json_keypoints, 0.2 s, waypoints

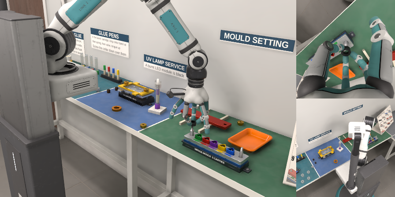R 404 -398 107, 0 0 -100, 100 0 0, 23, tips 0 -20 146, 89 -29 145, 12 16 146, -11 15 146, -89 -29 145. Base. Camera -470 -1050 633, 64 67 -37, 72 -69 1
{"arm": {"points": [403.9, -397.3, 226.6, 382.2, -397.6, 106.7, 425.2, -397.6, 106.6], "thumb": [0.0, -19.6, 145.9], "index": [88.9, -28.9, 145.2], "middle": [11.8, 16.3, 146.1], "ring": [-10.8, 15.2, 146.0], "little": [-89.0, -28.6, 145.0]}, "base": [0.0, 0.0, 0.000]}

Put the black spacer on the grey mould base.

{"arm": {"points": [404.5, -396.6, 225.6, 390.2, -397.0, 105.6, 418.4, -397.0, 105.6], "thumb": [0.0, -10.0, 141.2], "index": [89.5, -29.0, 144.8], "middle": [7.6, 9.5, 142.1], "ring": [-5.2, 8.1, 142.0], "little": [-89.1, -28.6, 145.0]}}
